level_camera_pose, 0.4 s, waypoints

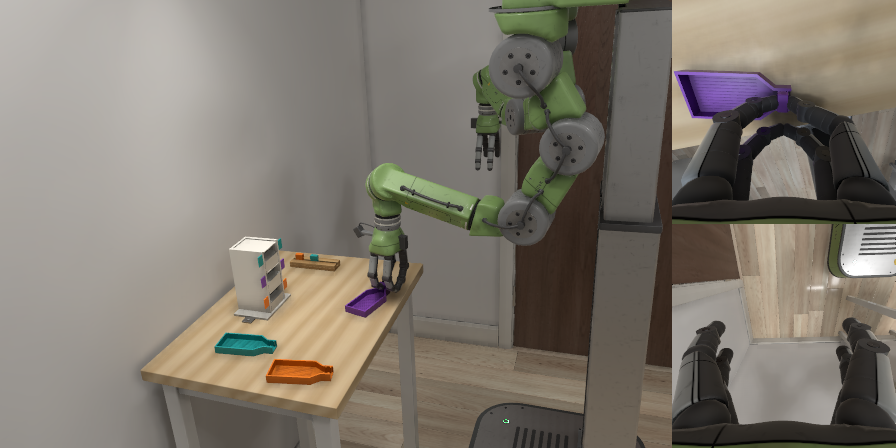R 438 576 1903, 0 100 0, -38 0 -92, 126, tips 18 -74 147, 18 74 147, -18 74 147, -18 -74 147. L 68 675 1289, -2 100 1, 60 1 80, 4, tips 18 8 145, 18 -12 145, -18 -5 145, -18 4 145. Camera 1502, -3 37 93, 100 9 0
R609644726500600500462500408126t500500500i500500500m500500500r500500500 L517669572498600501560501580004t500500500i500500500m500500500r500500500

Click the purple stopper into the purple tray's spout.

L517666572500600500560500580000t500464473i500551457m500546456r500454457
